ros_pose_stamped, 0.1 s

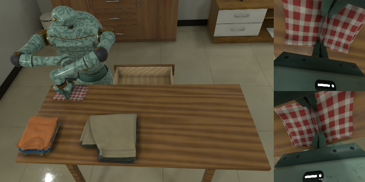R 458 0 775, 20 0 -98, -8 -100 -1, 3. L 546 -6 775, -9 0 -100, 7 100 -1, 3. Base. Camera 1543 600 1827, -70 -9 -70, -7 100 -7
right_pose: {position: {x: 0.4584, y: 0.0001, z: 0.7752}, orientation: {x: -0.994, y: 0.038, z: -0.099, w: 0.003}}
right_gripper: {position: 0.0027}
left_pose: {position: {x: 0.5465, y: -0.0057, z: 0.7745}, orientation: {x: -0.037, y: -0.998, z: 0.004, w: 0.045}}
left_gripper: {position: 0.0029}
base: {forward: 0.0000, left: 0.0000, turn_left: 0.000}

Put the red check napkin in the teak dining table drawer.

right_pose: {position: {x: 0.4589, y: 0.0001, z: 0.7707}, orientation: {x: -0.995, y: 0.038, z: -0.097, w: 0.003}}
right_gripper: {position: 0.0000}
left_pose: {position: {x: 0.5468, y: -0.0047, z: 0.7699}, orientation: {x: -0.036, y: -0.998, z: 0.003, w: 0.048}}
left_gripper: {position: 0.0015}
